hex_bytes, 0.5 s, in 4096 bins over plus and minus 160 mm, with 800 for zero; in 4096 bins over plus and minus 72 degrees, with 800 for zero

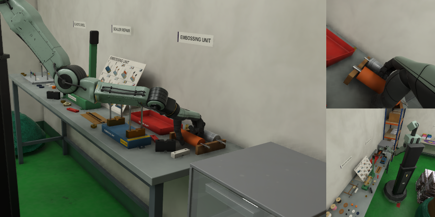R 126 495 1373, 22 97 15, 80 -26 54, 59, tips 19 17 149, 31 95 150, 8 95 150, -13 48 80. Base. Camera 534, 1 26 96, 100 -3 0

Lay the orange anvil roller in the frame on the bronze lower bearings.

8008008008008008009AC80085780180079E800800797800800800800800800800
